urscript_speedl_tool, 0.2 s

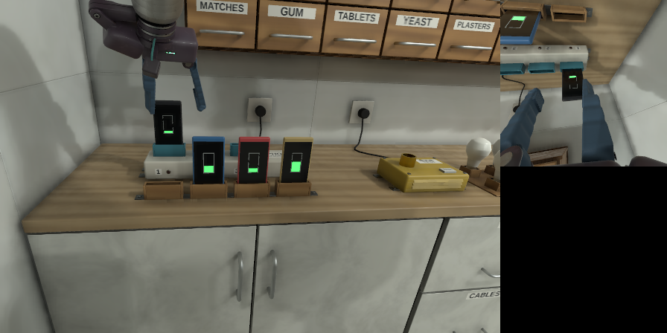R -208 131 655, -24 82 52, -93 -4 -36, 93. Camera 1206, 2 38 92, 100 -5 0

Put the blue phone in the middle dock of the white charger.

speedl(in_tool([0.140, -0.107, -0.095, 0.26, 0.18, 0.29]), a=5)
rq_move(61)
